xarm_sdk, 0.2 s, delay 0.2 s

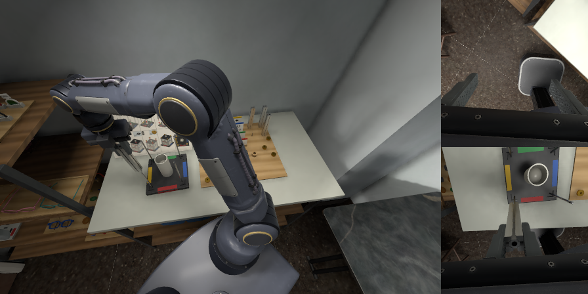R 489 -33 1155, 3 -2 -100, -52 -85 0, 22. L 423 332 1173, 0 0 -100, 0 -100 0, 110. Base. Head -42 52. Camera 29 -49 1601, 45 -41 -79, -67 -74 0
right.set_servo_cartesian([489.0, -33.4, 1155.4, 179.9, -2.0, -31.6])
right.set_gripper_position(169)
left.set_servo_cartesian([423.4, 331.8, 1173.2, 179.9, 0.1, 0.0])
left.set_gripper_position(850)
base.move(0.0, 0.0, 0.0)
head.move(-42.2, 52.0)

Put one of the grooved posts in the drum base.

right.set_servo_cartesian([493.7, -36.1, 1103.6, 179.9, 0.2, -31.6])
right.set_gripper_position(92)
left.set_servo_cartesian([423.4, 332.0, 1173.1, 180.0, 0.1, 0.0])
